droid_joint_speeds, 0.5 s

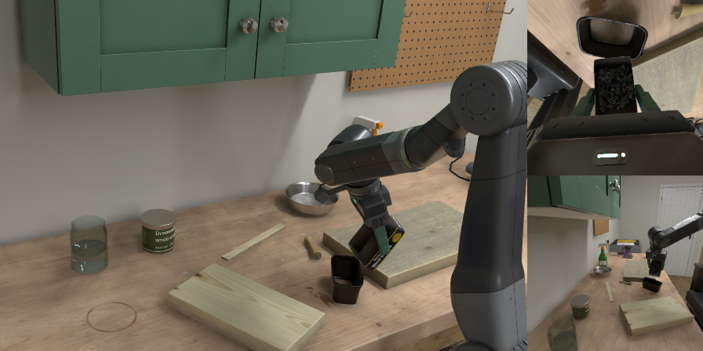R joints 83 21 98 -20 73 -53, -27 -385 132, -36 14 -92, -37 -93 0, 71. Torso joints 419. Camera 857 450 782, -52 -75 -41, -84 54 9

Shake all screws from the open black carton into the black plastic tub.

[-0.31, 0.31, -0.05, -0.43, 0.41, 0.45, 0.39, 0.000]
